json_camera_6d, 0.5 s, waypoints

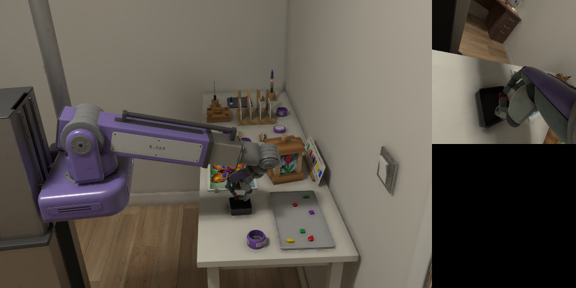R 78 189 1440, 4 88 47, -76 -28 59, 0, tips 18 34 105, 19 59 104, 7 33 70, -8 29 65, -17 31 57. Camera 887, -4 -88 -47
{"arm": {"position": [0.078, 0.189, 1.440], "rotation": [-0.652, 0.380, -0.656, -0.757, -0.278, 0.591], "gripper": 0.000, "thumb": [0.018, 0.034, 0.105], "index": [0.019, 0.059, 0.104], "middle": [0.007, 0.033, 0.070], "ring": [-0.008, 0.029, 0.065], "little": [-0.017, 0.031, 0.057]}}

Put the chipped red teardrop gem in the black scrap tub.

{"arm": {"position": [0.077, 0.208, 1.450], "rotation": [-0.665, 0.374, -0.647, -0.746, -0.285, 0.602], "gripper": 0.000, "thumb": [0.018, 0.040, 0.101], "index": [0.020, 0.053, 0.101], "middle": [0.007, 0.033, 0.071], "ring": [-0.008, 0.029, 0.064], "little": [-0.017, 0.031, 0.058]}}
